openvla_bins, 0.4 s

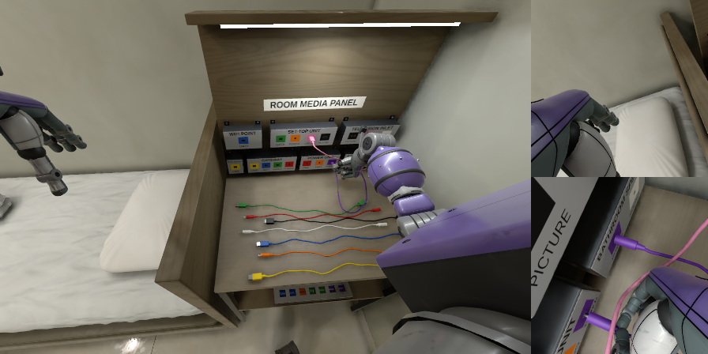R 285 -27 745, -70 22 68, 70 41 58, 0, tips 16 41 106, 19 54 108, 7 44 69, -10 41 61. L -321 -23 286, 0 70 72, 45 64 -62, 96, tips 15 12 123, 21 -106 124, 4 -106 125, -13 -107 122. Base. Head -27 46. Camera 1376, 0 -70 -72

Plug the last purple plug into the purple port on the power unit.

128 126 129 128 128 128 2 128 130 127 128 126 126 128 128 128 128 128 127 128 128 128 128 128 128 255 128 128 128 128 128 128 128 128 128 128 128 128 128 128 128 128 128
